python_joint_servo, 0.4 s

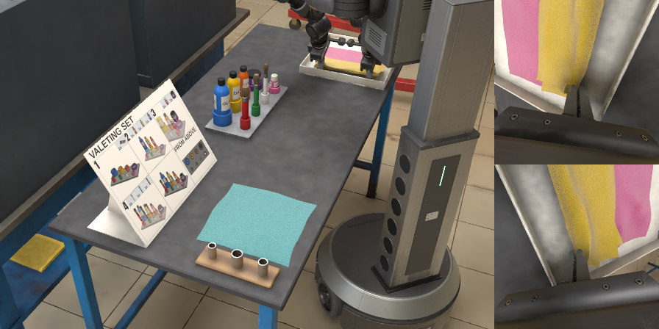R joints 83 -17 -128 100 -77 -20 164, 398 -43 30, 29 -26 -92, 68 -62 39, 2. L joints 83 21 -124 98 -34 -23 27, 531 101 29, 29 -27 -92, -68 62 -39, 2. Torso joints 805. Base. Camera -1348 1055 1110, 75 -26 -60, -32 -95 0
right.servo_j([1.451, -0.291, -2.242, 1.753, -1.348, -0.354, 2.864])
right.gripper.move(0.002)
left.servo_j([1.448, 0.361, -2.161, 1.716, -0.590, -0.402, 0.476])
left.gripper.move(0.002)
torso.move(0.805)
base.move(0.000, 0.000, 0.000)

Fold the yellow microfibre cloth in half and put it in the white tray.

right.servo_j([1.450, -0.297, -2.246, 1.752, -1.354, -0.358, 2.873])
right.gripper.move(0.024)
left.servo_j([1.448, 0.362, -2.161, 1.715, -0.589, -0.401, 0.475])
left.gripper.move(0.024)
